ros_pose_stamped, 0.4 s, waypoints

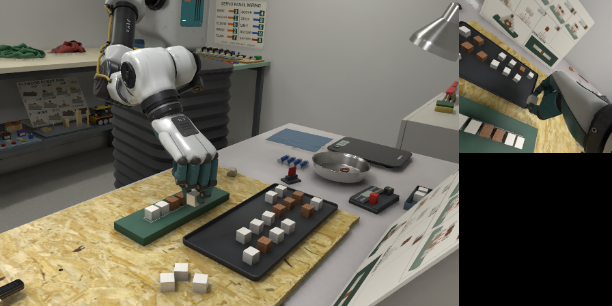R 607 -416 99, 1 -1 -100, 100 10 1, 6, tips 15 32 124, 16 61 125, 6 44 66, -10 40 59, -21 40 53. Base. Camera 1059 -803 399, -65 67 -35, 70 71 6
pose: {position: {x: 0.6069, y: -0.4159, z: 0.0994}, orientation: {x: 0.671, y: 0.741, z: 0.002, w: 0.007}}
gripper: {position: 0.0060}
thumb: {thumb_x: 0.0152, thumb_y: 0.0316, thumb_z: 0.1241}
index: {index_x: 0.0159, index_y: 0.0613, index_z: 0.1247}
middle: {middle_x: 0.0065, middle_y: 0.0439, middle_z: 0.0664}
ring: {ring_x: -0.0096, ring_y: 0.0405, ring_z: 0.0586}
little: {little_x: -0.0213, little_y: 0.0399, little_z: 0.0535}
base: {forward: 0.0000, left: 0.0000, turn_left: 0.000}

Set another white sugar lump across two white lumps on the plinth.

pose: {position: {x: 0.5339, y: -0.4344, z: 0.1051}, orientation: {x: 0.657, y: 0.754, z: 0.002, w: 0.005}}
gripper: {position: 0.0000}
thumb: {thumb_x: 0.0160, thumb_y: 0.0421, thumb_z: 0.1214}
index: {index_x: 0.0173, index_y: 0.0516, index_z: 0.1214}
middle: {middle_x: 0.0065, middle_y: 0.0449, middle_z: 0.0627}
ring: {ring_x: -0.0106, ring_y: 0.0422, ring_z: 0.0563}
little: {little_x: -0.0213, little_y: 0.0409, little_z: 0.0514}
base: {forward: 0.0000, left: -0.0001, turn_left: 0.000}
